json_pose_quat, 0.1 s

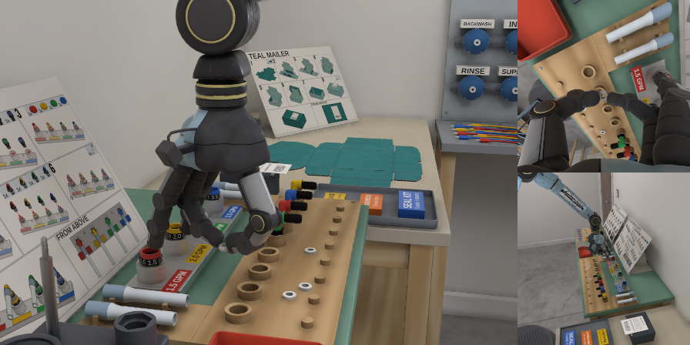R 782 -6 80, -1 0 -100, 67 -74 0, 10, tips 0 -18 158, 30 95 177, 0 15 160, -30 97 176. Camera 844 692 375, -14 -95 -28, -99 15 0
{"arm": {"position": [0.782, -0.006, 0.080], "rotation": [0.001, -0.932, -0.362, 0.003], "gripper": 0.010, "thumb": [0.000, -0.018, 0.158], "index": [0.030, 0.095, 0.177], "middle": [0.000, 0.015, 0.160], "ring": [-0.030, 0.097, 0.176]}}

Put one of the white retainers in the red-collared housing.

{"arm": {"position": [0.801, -0.022, 0.080], "rotation": [0.001, -0.871, -0.491, -0.002], "gripper": 0.000, "thumb": [0.000, -0.014, 0.156], "index": [0.030, 0.095, 0.176], "middle": [0.000, 0.009, 0.157]}}
